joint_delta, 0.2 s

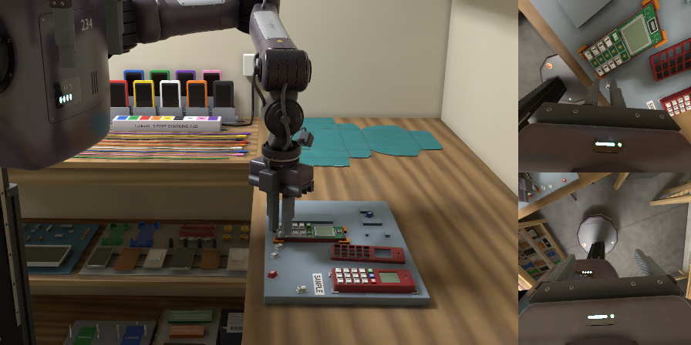R joints 170 39 -100 133 -73 72 -170, 230 -105 401, 0 0 -100, 0 -100 0, 110. L joints 97 46 -110 114 -74 -2 45, 415 183 54, 0 0 -100, 93 -37 0, 19. Torso joints 700. Base. Camera 697 -893 530, -27 91 -32, 96 29 0

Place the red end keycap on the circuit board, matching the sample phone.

R509496496491492508487500 L520427489478512524305500 T495 B500500500
